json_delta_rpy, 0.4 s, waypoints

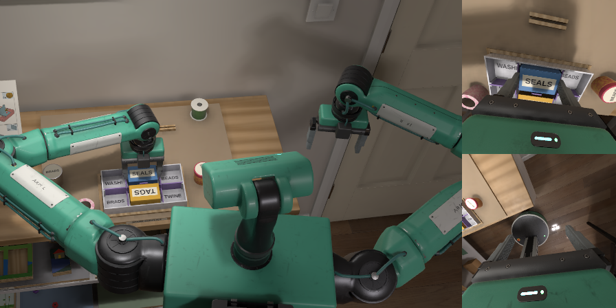R 452 -217 304, 0 0 -100, 0 -100 0, 110. L 504 257 59, -1 0 -100, 20 -98 0, 79. Base. Camera -623 136 1570, 63 -6 -78, 3 -99 10

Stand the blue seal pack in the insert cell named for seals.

{"right": {"position": {"x": 0.0, "y": 0.1, "z": -0.1}, "rotation": {"roll": 0.0, "pitch": -0.1, "yaw": 0.0}}, "left": {"position": {"x": -0.3, "y": -0.5, "z": -1.9}, "rotation": {"roll": 0.1, "pitch": 0.1, "yaw": 0.0}, "grip": 0.86}, "base": {"forward": 0.0, "left": -0.1, "turn_left": 0.0}}
